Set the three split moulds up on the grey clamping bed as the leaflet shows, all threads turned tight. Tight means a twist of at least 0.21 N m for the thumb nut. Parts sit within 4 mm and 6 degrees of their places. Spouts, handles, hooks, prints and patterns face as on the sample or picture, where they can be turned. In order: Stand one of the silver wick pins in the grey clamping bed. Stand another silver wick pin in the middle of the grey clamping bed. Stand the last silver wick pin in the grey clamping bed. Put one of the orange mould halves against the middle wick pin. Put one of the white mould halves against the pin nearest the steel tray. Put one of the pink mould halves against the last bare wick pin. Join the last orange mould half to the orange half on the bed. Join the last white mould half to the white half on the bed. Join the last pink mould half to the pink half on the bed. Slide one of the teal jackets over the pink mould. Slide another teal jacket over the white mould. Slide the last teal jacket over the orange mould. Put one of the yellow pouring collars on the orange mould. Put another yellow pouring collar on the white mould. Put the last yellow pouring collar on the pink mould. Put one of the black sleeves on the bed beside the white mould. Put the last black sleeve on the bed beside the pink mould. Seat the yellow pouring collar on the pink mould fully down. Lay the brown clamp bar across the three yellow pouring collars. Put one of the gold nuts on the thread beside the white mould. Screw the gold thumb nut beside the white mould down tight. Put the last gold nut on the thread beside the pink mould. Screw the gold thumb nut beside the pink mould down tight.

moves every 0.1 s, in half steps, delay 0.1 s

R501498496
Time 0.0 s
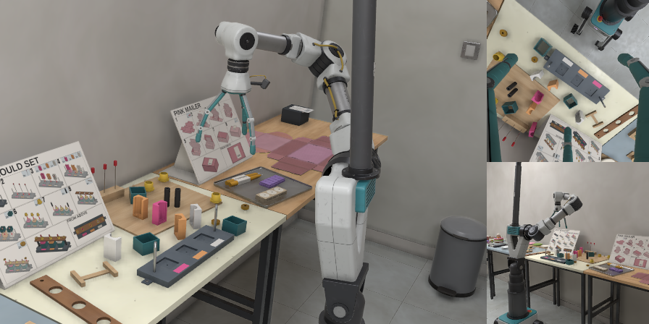C520 R503638657500600500462500407175t500404700i583548700m417548700e572584710

R501500502t500506500i495497500m505497500
R500504508t500512500i490494500m510494500
R499506514t500512500i490494500m510494500
R498506516t500511500i491495500m509495500
R499504512t500511500i490495500m510495500
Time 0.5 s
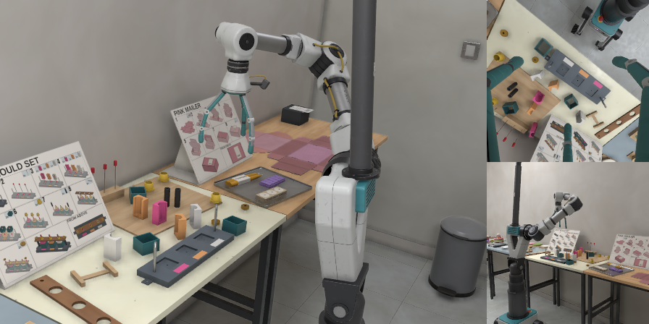C520 R503639658500600500462500407157t500415700i574542700m426542700e573585710

Rt500511500i490495500m510495500
Rt500511500i491495500m509495500
Rt500511500i491494500m509494500
Rt500511500i491494500m509494500
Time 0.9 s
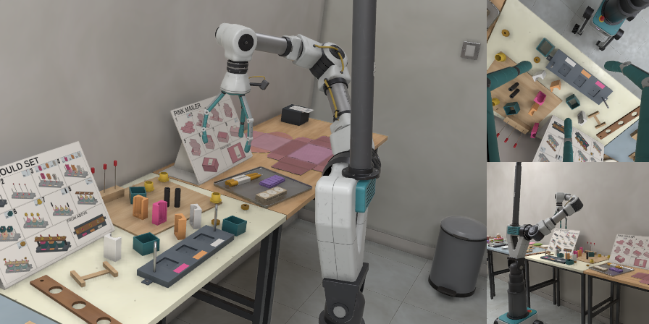C520 R503639660500600500462500407131t500429700i562536700m438536700e573586711

Rt500511500i490494500m510494500
Rt500511500i490494500m510495500
Rt500511500i490494500m510494500
R501496494t500511500i490494500m510494500
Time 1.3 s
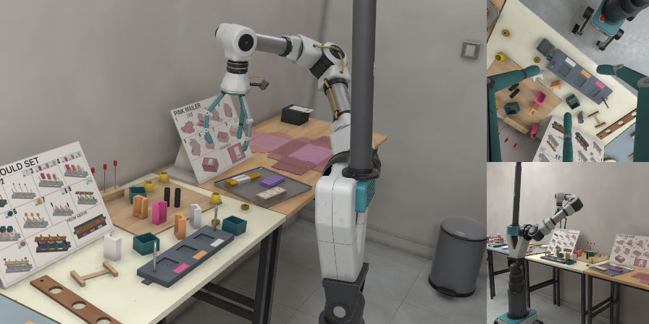C520 R503639660500600500462500407103t500443700i550529700m450529700e573586711

R502494492t500512500i490494500m510494500
Rt500512500i490494500m510494500
Rt500512500i489494500m510494500
R502498499t500512500i489494500m511494500
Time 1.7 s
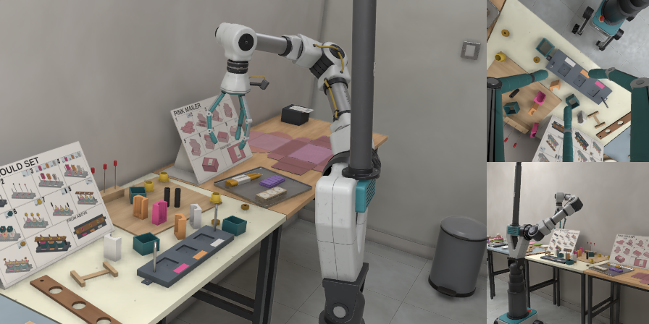C520 R503639660500600500462500407073t500458700i538522700m462522700e573585711

Rt500513500i489494500m511494500
Rt500513500i489494500m511494500
R501498496t500506500i489494500m511494500
Rt500506500i495497500m505497500
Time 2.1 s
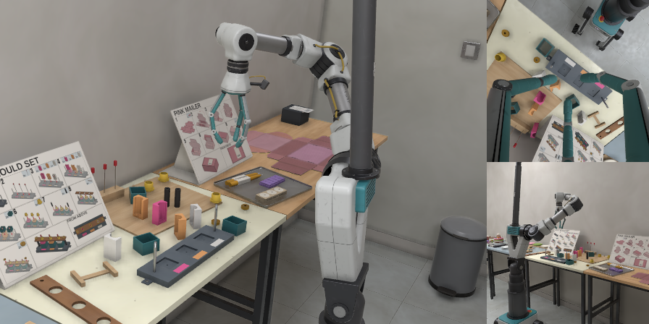C520 R503639660500600500462500407042t500475700i525514700m475514700e573585711

Ri496497500m505497500
Rt500510498i491495497m509495497
Rt500504498i494497498m506497498
Rt500499500i500501500m499500500
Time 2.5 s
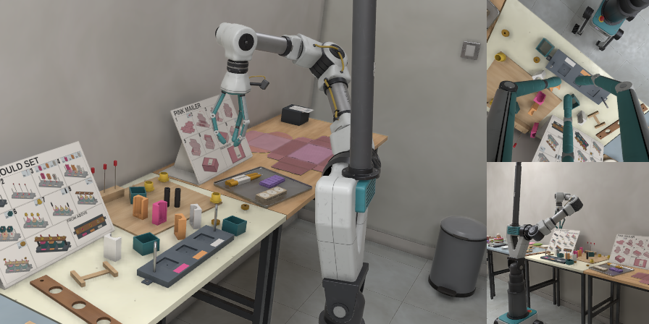C520 R503639660500600500462500407024t500482699i516509699m484509699e573585711

R501500496m496502502e503502507
Re503498507
Re505492505
Ri501500500e505490505
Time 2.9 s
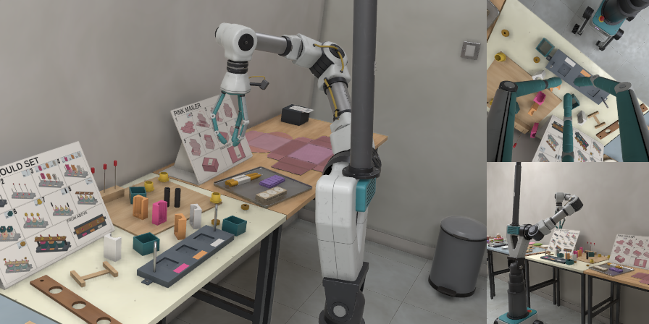C520 R503639660500600500462500407025t500481699i516510699m484509700e573585711

Re507486506
R500500498e507484506
Re507482506
Re507480506
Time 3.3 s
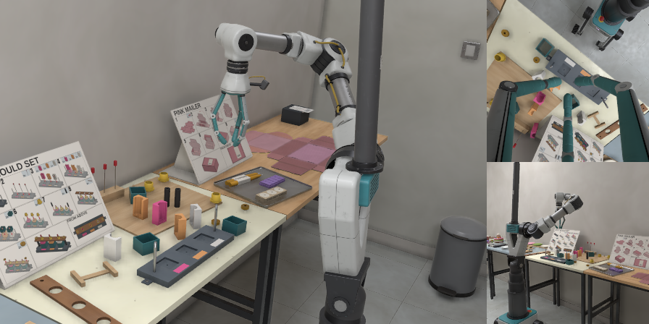C520 R503639660500600500462500407026t500481699i517510699m483510700e574582711

Re507478506
Re507474506
Re507472506
Re506470508
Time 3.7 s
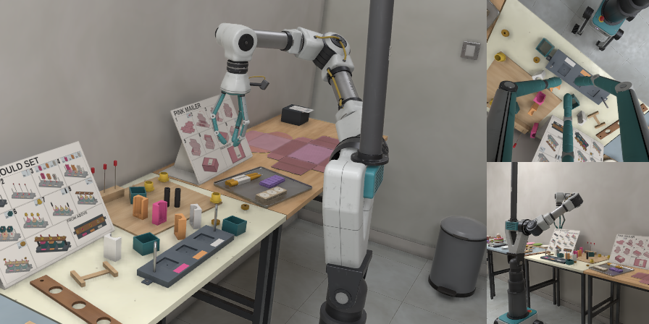C520 R503639660500600500462500407026t500481699i517510699m483510700e575577711

Re504470507
Re504468507
Re504468507
Re504468507
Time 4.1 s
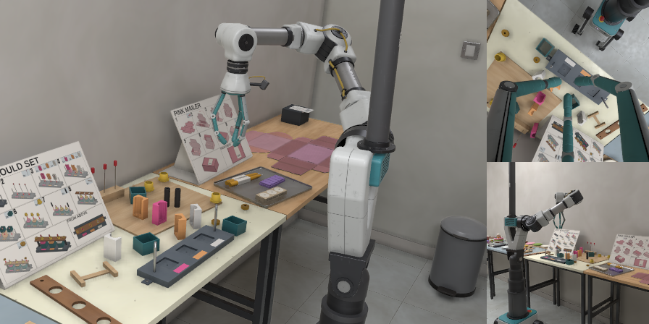C520 R503639660500600500462500407026t500481699i517510699m483510700e575571712

Re503468507
Re503468507
Re503468507
Re501470506
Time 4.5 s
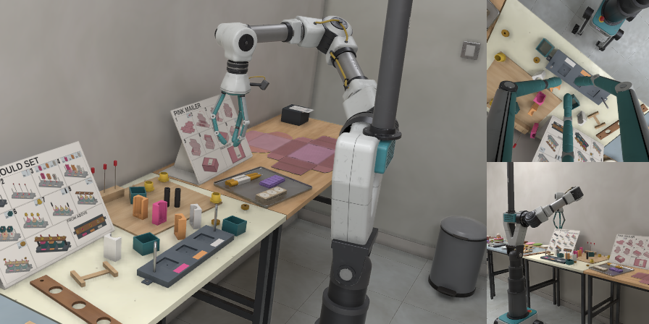C520 R503639660500600500462500407026t500481699i517510699m483510700e575565712

Re500472508
Re500470508
Re498470508
Re498470508
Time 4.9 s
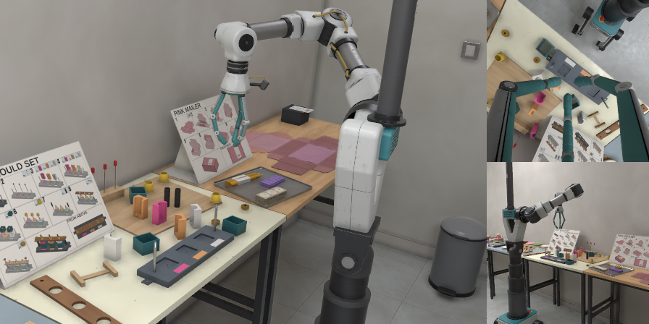C520 R503639660500600500462500407026t500481699i517510699m483510700e574559713

Re498470508
Re496470507
Re496470507
Re496472507
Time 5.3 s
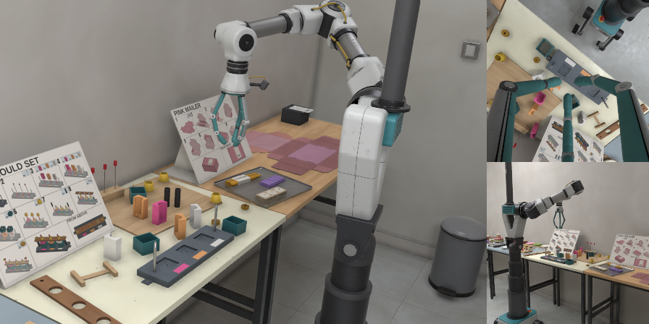C520 R503639660500600500462500407026t500481699i517510699m483510700e572553713

R503496497e496474507
Re496474507
Re494472507
Re492472506
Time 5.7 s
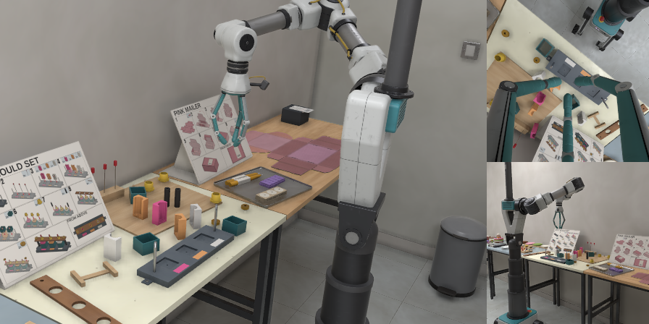C520 R503639660500600500462500407026t500481699i517510699m483510700e571547714

Re492472506
Re492474506
Re492474506
Re494478507
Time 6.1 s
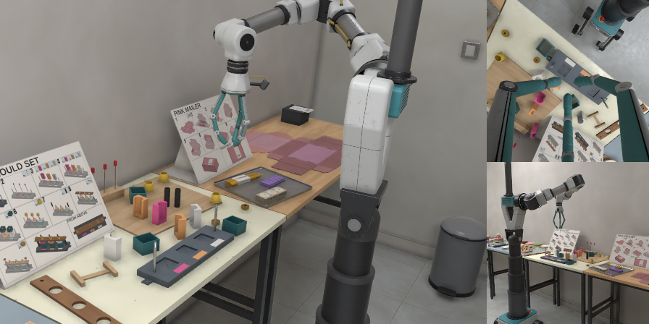C520 R503639660500600500462500407026t500481699i517510699m483510700e568542714

Re495482505
Re499488504
R501496496e499490504
Re501492504
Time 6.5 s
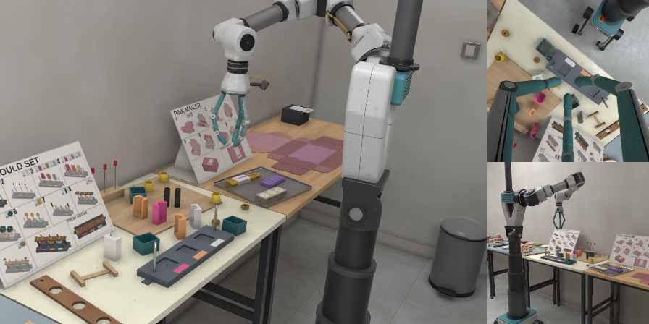C520 R503639660500600500462500407026t500481699i517510699m483510700e567538714

hold
Re503496505
hold
hold
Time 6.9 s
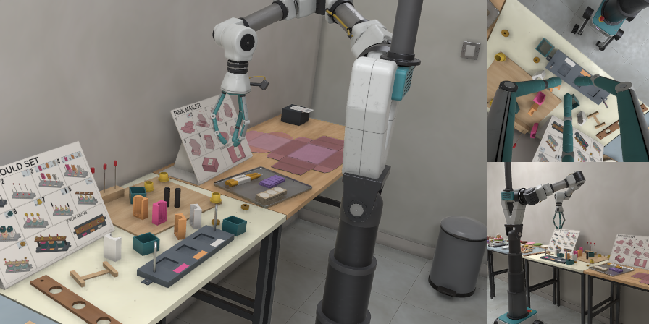C520 R503639660500600500462500407026t500481699i517510699m483510700e566536715

hold
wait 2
R502496500
R503494507502502500500
R503492515
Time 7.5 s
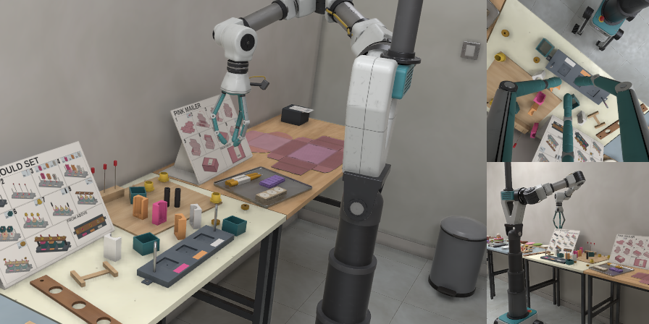C520 R503639660500600500462500407026t500481699i517510699m483510700e566536715

R502490525504502501500e521492505
R504490534505504503500e529490507
R504488544505504503500e536486506
R508486553507506504500e543488510
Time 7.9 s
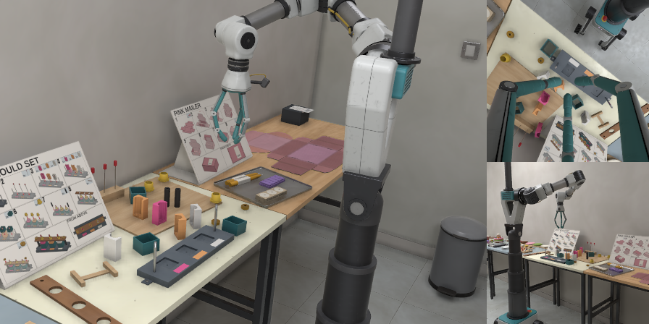C520 R503638664499600502461501408026t500481699i517510699m483510700e568534715

R510482564507506504500e549486509
R514480571507508504500e557488511
R517478578507508504500e562484508
R522478583507510504500e566488509
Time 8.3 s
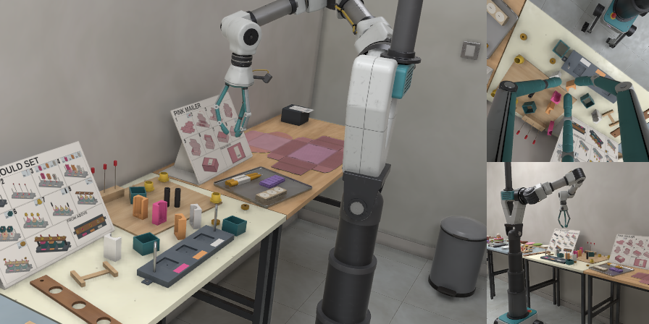C520 R504636675497600505457503410026t500481699i517510699m483510700e576531717

R525476588507510504500e572490508
R531476589507510504500e576494509
R536478591507512504500e580498508
R540480591505512505500e585502507
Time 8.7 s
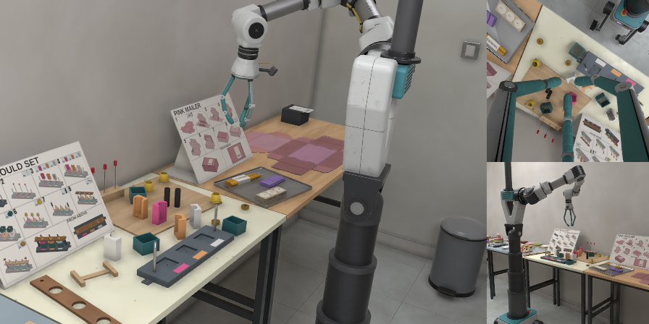C520 R508632691495599509452505412026t500481699i517510699m483510700e588529718

R545484588503512505500e586512508
R548488585501510504500e589516506
R551492580501510504500e587524506
R553498574499508506500e587530504
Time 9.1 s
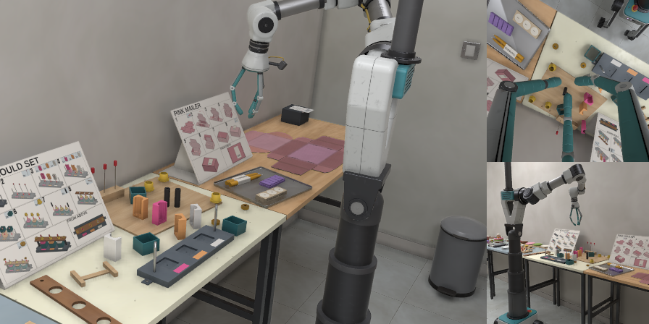C520 R515630707493599511446505416026t500481699i517510699m483510700e603530719

R553506566497508505500e585540505
R551514555494506507500e581550504
R547522544492504506500e575558505
R544528533492502506500e569562504
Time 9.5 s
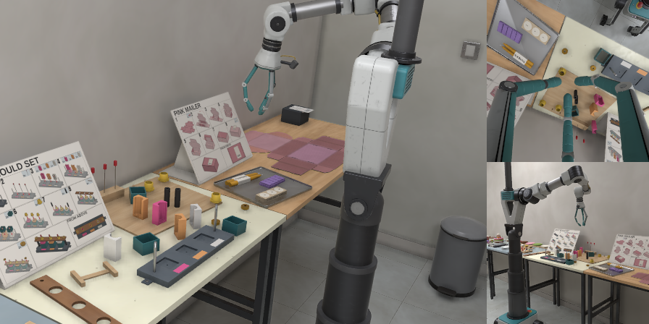C520 R524631720489599509442501419026t500481699i517510699m483510700e617536720

R538534523491500504500e558570505
R530538511489498504500e550576505
R522542501487496503500e537582507
R515544489487494503500e527584506
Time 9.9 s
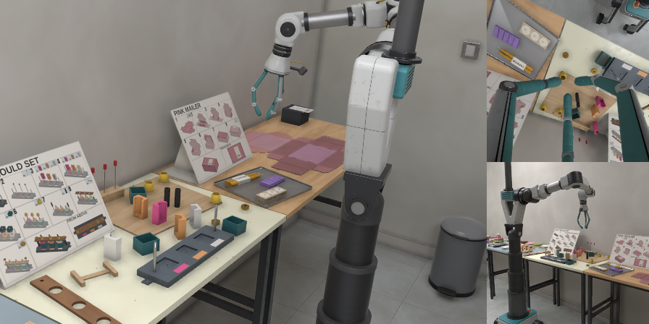C520 R530637725486599503442494419026t500481699i517510699m483510700e628547721

R505546479487492503500e519584506
R495546468487490503500e504582507
R486544462489486502500e494574509
R477542456489484502500
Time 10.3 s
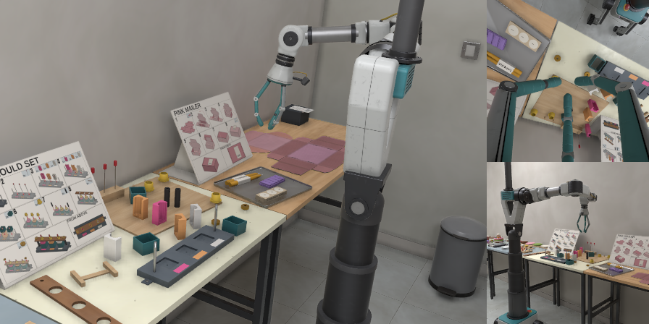C520 R532645722484598494446486417026t500481699i517510699m483510700e632561722

R471538450489480502500
R464536444489478502500e467560511
R460530441492476500500e457552510
R454524440496474501500e446542510
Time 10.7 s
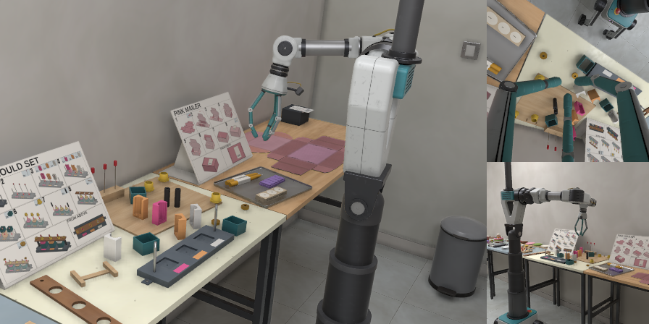C520 R528652714484598486455480413026t500481699i517510699m483510700e628574723

R451520437498472500500e440536511
R450514439498472500500e442530509
R452510442500470500500e439522508
R455504446502470500500e437518506
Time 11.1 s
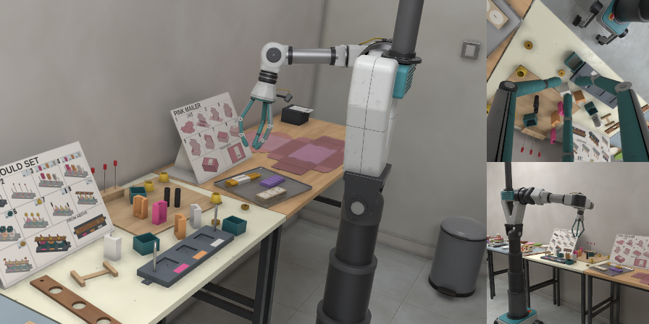C520 R520656703487597481469478408026t500481699i517510699m483510700e617581725

R456502451504470499500e439508506
R459496454507472497500e435500505
R460494458509472498500e439494504
R465490463511472498500e440488502
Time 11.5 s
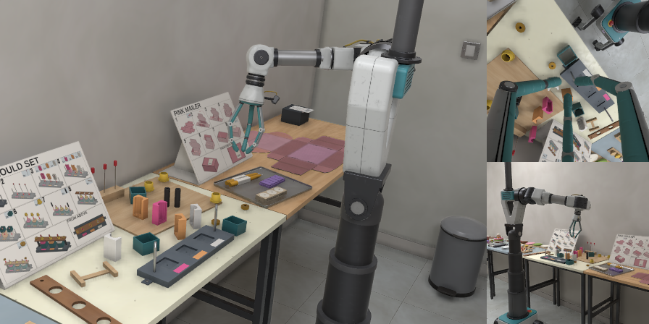C520 R512658695491598481486479403026t500481699i517510699m483510700e605583726

R468490470511474498500e444484501
R471488475511476496500e448476502
R474486480511478496500e452474501
R475486482513480497500e457474500
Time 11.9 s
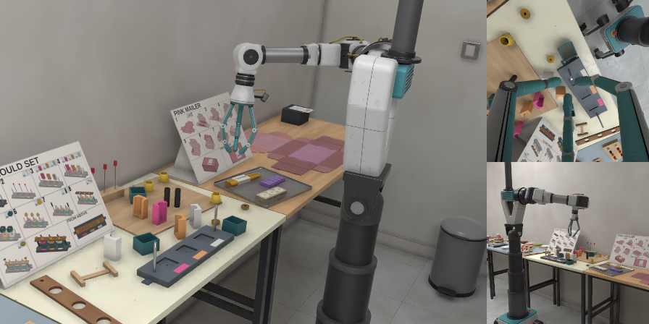C520 R506656690495599486501486401026t500481699i517510699m483510700e595581727

R479486485513482499500e460480497
R482486488513482499500e466480496
R485486492511484498500e474478498
R489486493509486498500e478478499
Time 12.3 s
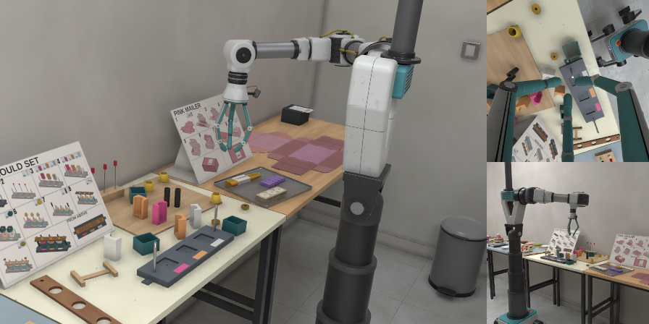C520 R502654688498600492513493401026t500481699i517510699m483510700e586577726

R491488496509490498500e478482497
R493488496509492498500e486484499
R495490497507494497500e486488497
R497494497504496499500e490492498
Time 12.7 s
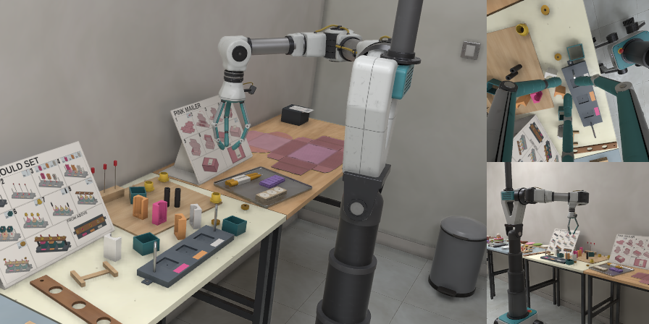C520 R500652688499600498520498402026t500481699i517510699m483510700e582573726

Re498494500
R500496498502498500500
hold
hold
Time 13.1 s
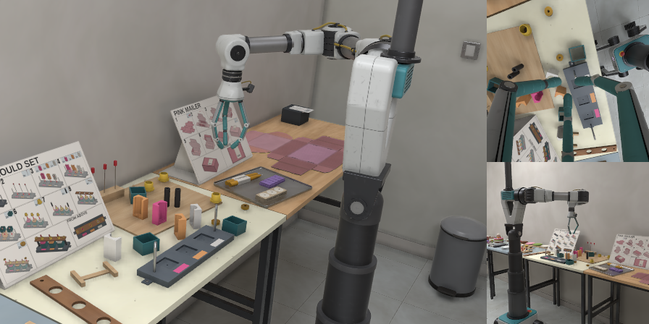C520 R500652689500600500522500402026t500481699i517510699m483510700e580572725

hold
hold
B505503500
B516509500
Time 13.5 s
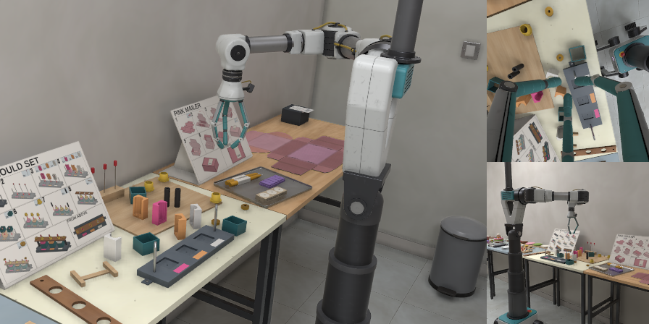C520 R500652689500600500522500403026t500481699i517510699m483510700e580571725

B529516500
B540522500
B549527501
B555530501
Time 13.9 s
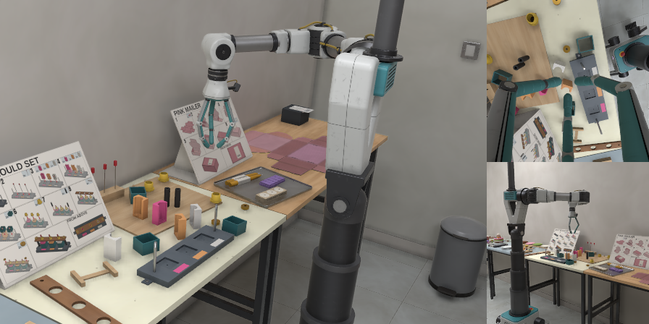C520 R486652688500600500522500403026t500481699i517510699m483510700e568571724

B558531501
B557530500
R504498501 B553528500
B546524501
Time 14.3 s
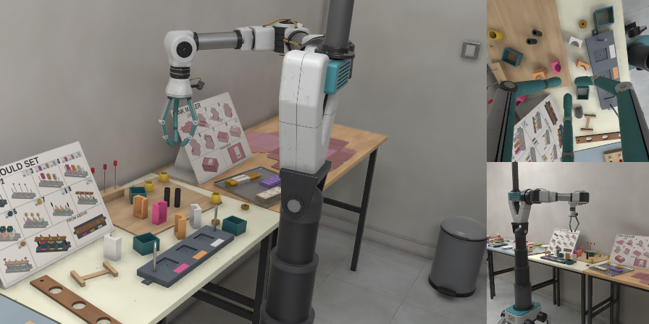C520 R458652683500600500522500403026t500481699i517510699m483510700e541571721

B537519501
B526513501
B513507500
hold
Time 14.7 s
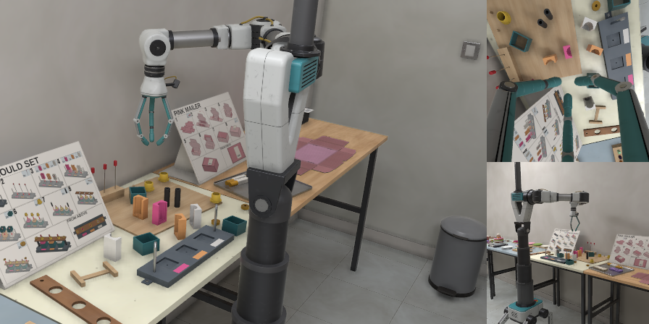C520 R442652682500600500523500403026t500481699i517510699m483510700e525571719

hold
hold
hold
hold
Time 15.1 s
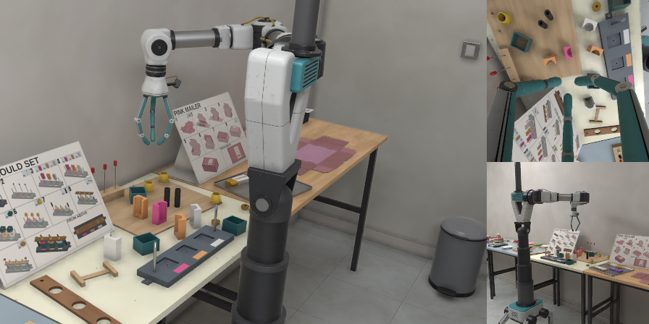C520 R444652683500600500523500403026t500481699i517510699m483510700e524572720

hold
hold
hold
hold
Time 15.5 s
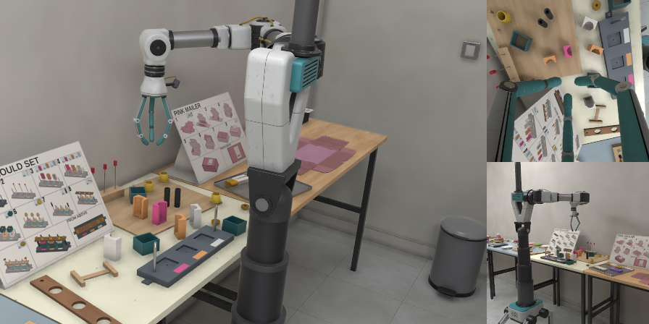C520 R443652682500600500523500403026t500481699i517510699m483510700e523571719

hold
R498484500
R495474505
R479476518500500502500
R464494533
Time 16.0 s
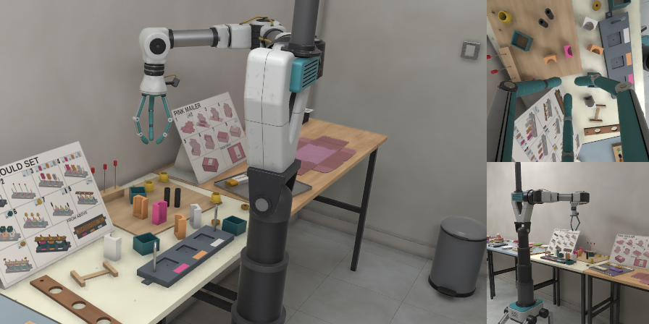C520 R442650683500600500523500403026t500481699i517510699m483510700e523571719

R443522552501498504500
R427546565501498506500
R419562574502498509500
R418570578502498511500
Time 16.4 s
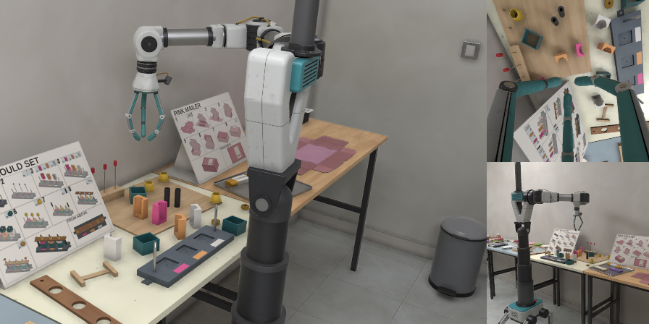C520 R434652690498600499523500403026t500481699i517510699m483510700e519572718

R418574578502498511500
R419576576502496511500
R417576575502498511500
R417574575502498511500
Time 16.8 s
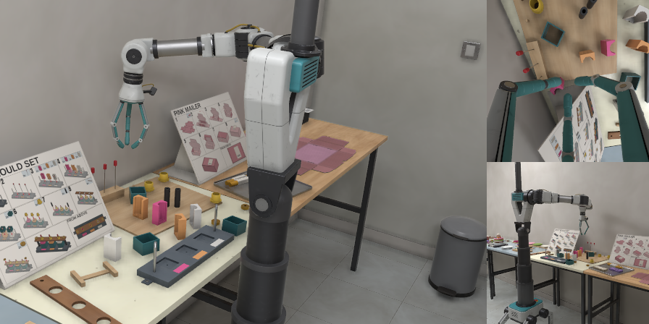C520 R419665704494600499525501403026t500481699i517510699m483510700e511578715

R422572572502498511500
R429566568504498509500
R443552552
R459536536503500507500
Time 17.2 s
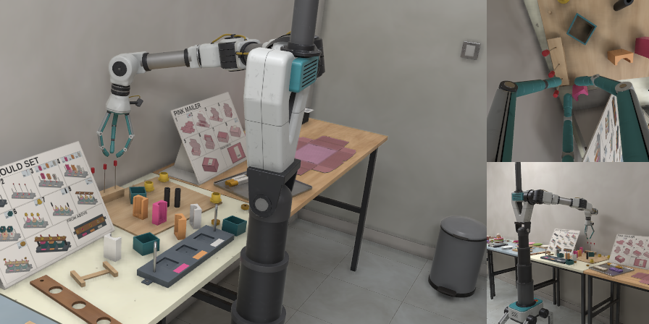C520 R405678717489599499526502403026t500481699i517510699m483510700e500586709

R477518517
R492506506
hold
hold
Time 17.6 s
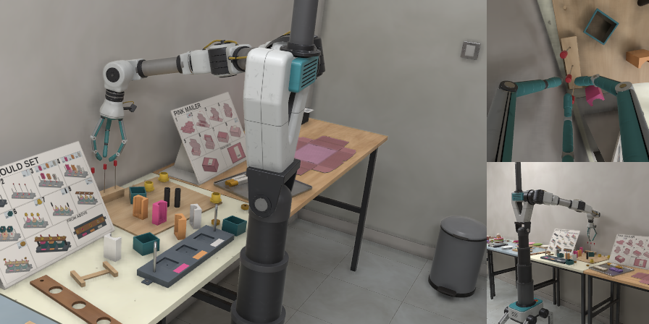C520 R399684722486599499526503403026t500481699i517510699m483510700e494589705

hold
R501508496
R501520496
R499530496502498499500
